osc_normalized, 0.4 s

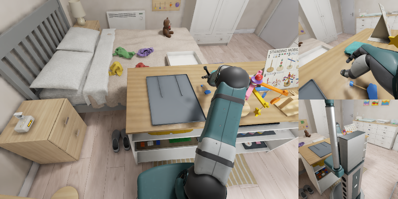R 756 -334 861, 68 22 -70, 31 -95 0, 17, tips 15 25 125, 15 70 125, 7 44 74. Base. Head -5 50. Camera 17 165 1525, 64 -6 -77, -10 -100 0

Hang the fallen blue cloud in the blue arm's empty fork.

[-0.150, 0.068, -0.248, 0.029, -0.098, -0.041, 0.64, 0.001, -0.028, 0.005, 0.000, 0.009, 0.005, 0.000, 0.000, 0.021, 0.000, 0.000, 0.000, 0.000, 0.000]
